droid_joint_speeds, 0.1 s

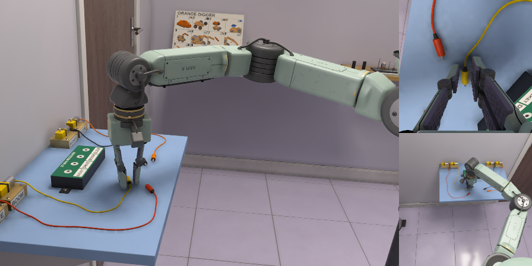R joints 38 96 -90 83 -87 92 -71, 816 20 24, 2 -5 -100, 90 43 -1, 18. Torso joints 582. Camera 620 812 459, 5 -93 -37, -100 -8 6

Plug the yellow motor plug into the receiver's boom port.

[-0.02, -0.03, -0.03, -0.02, -0.02, -0.02, -0.01, 0.85, 0.000]
